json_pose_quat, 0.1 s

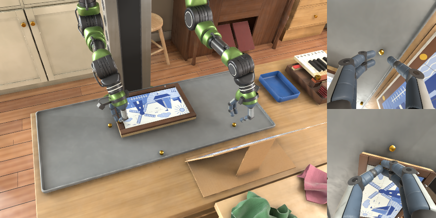R 517 -207 823, 1 -1 -100, -94 -34 0, 0, tips 0 -5 144, 12 7 146, -12 6 147. L 664 268 831, -4 -2 -100, 94 34 -5, 26, tips 0 22 146, 12 -21 147, -12 -21 146. Base. Camera 1275 -333 1704, -63 26 -73, 34 94 4
{"right": {"position": [0.517, -0.207, 0.823], "rotation": [0.001, 0.817, -0.576, 0.005], "gripper": 0.000, "thumb": [0.000, -0.005, 0.144], "index": [0.012, 0.007, 0.146], "middle": [-0.012, 0.006, 0.147]}, "left": {"position": [0.664, 0.268, 0.831], "rotation": [0.011, -0.574, -0.819, 0.022], "gripper": 0.026, "thumb": [0.000, 0.022, 0.146], "index": [0.012, -0.021, 0.147], "middle": [-0.012, -0.021, 0.146]}, "base": [0.000, 0.000, 0.000]}

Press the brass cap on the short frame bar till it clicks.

{"right": {"position": [0.515, -0.208, 0.816], "rotation": [0.005, 0.818, -0.576, -0.001], "thumb": [0.000, -0.003, 0.144], "index": [0.012, 0.006, 0.146], "middle": [-0.012, 0.002, 0.145]}, "left": {"position": [0.665, 0.268, 0.830], "rotation": [0.012, -0.574, -0.819, 0.022]}}
